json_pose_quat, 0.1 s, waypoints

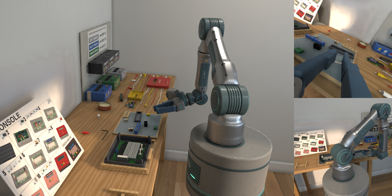R 228 -411 51, 96 -6 -27, -5 -100 4, 19. Base. Camera 606 1015 660, -21 -91 -35, -98 21 4
{"arm": {"position": [0.228, -0.411, 0.051], "rotation": [0.031, 0.797, -0.010, 0.603], "gripper": 0.019}, "base": [0.000, 0.000, 0.000]}

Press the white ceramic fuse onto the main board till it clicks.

{"arm": {"position": [0.234, -0.398, 0.054], "rotation": [-0.011, 0.797, 0.069, 0.600], "gripper": 0.017}}
